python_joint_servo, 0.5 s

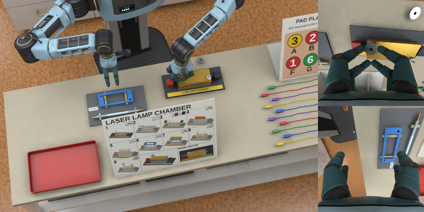R joints 99 62 -77 130 -74 103 -97, 348 -196 935, 1 0 -100, 98 -21 1, 112, tips 19 -66 131, 19 66 131, -19 66 131, -19 -66 131. L joints 109 27 -101 96 -74 86 149, 463 66 894, 0 0 -100, 14 99 0, 27, tips 18 21 131, 19 -22 131, -19 -8 127, -19 8 127. Torso joints 561. Base. Camera 1239 -310 2625, -36 13 -92, 36 93 -1
right.servo_j([1.724, 1.080, -1.341, 2.273, -1.283, 1.795, -1.701])
right.gripper.move(0.112)
right.move_thumb(0.019, -0.066, 0.131)
right.move_index(0.019, 0.066, 0.131)
right.move_middle(-0.019, 0.066, 0.131)
right.move_ring(-0.019, -0.066, 0.131)
left.servo_j([1.901, 0.470, -1.763, 1.670, -1.284, 1.500, 2.596])
left.gripper.move(0.027)
left.move_thumb(0.018, 0.021, 0.131)
left.move_index(0.019, -0.022, 0.131)
left.move_middle(-0.019, -0.008, 0.127)
left.move_ring(-0.019, 0.008, 0.127)
torso.move(0.561)
base.move(0.000, 0.000, 0.000)

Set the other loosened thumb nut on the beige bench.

right.servo_j([1.723, 1.081, -1.342, 2.274, -1.284, 1.794, -1.701])
left.servo_j([1.834, 0.446, -1.677, 1.699, -1.332, 1.550, 1.412])
left.gripper.move(0.034)
left.move_thumb(0.018, 0.025, 0.131)
left.move_index(0.019, -0.025, 0.131)
left.move_middle(-0.019, -0.024, 0.130)
left.move_ring(-0.019, 0.024, 0.130)
